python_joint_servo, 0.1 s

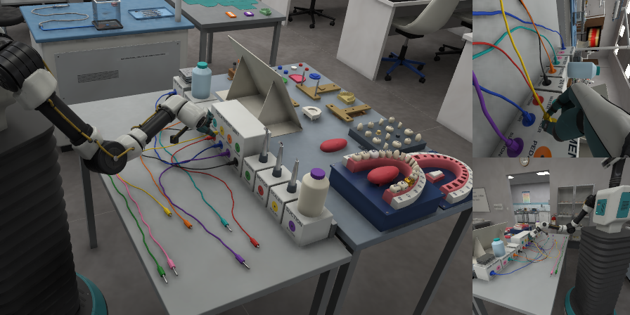R joints 20 25 86 44 -53 -82, 604 -378 113, 61 -35 -71, 50 87 0, 2, tips 16 35 125, 16 59 126, 7 45 62, -10 43 56, -22 42 51. Torso joints 430. Base. Camera -632 -1171 1022, 72 40 -57, 53 -84 9
arm.servo_j([0.343, 0.436, 1.492, 0.767, -0.927, -1.428])
arm.gripper.move(0.002)
arm.move_thumb(0.016, 0.035, 0.125)
arm.move_index(0.016, 0.059, 0.126)
arm.move_middle(0.007, 0.045, 0.062)
arm.move_ring(-0.010, 0.043, 0.056)
arm.move_little(-0.022, 0.042, 0.051)
torso.move(0.430)
base.move(0.000, 0.000, 0.000)

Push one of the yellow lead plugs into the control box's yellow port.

arm.servo_j([0.343, 0.437, 1.492, 0.767, -0.928, -1.428])
arm.gripper.move(0.000)
arm.move_thumb(0.018, 0.047, 0.120)
arm.move_index(0.018, 0.045, 0.121)
arm.move_ring(-0.010, 0.043, 0.055)
arm.move_little(-0.021, 0.041, 0.052)
